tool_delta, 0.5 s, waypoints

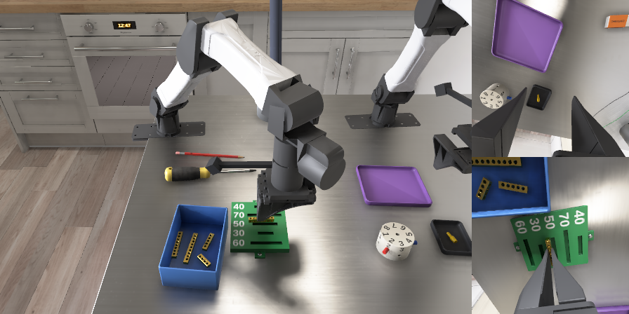R 42 552 511, -1 100 1, -2 -1 100, 5. L 423 472 573, 1 100 0, 100 -1 10, 75. Camera 595, -1 62 78, 100 1 0

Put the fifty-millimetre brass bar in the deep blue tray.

R582443440507498481495
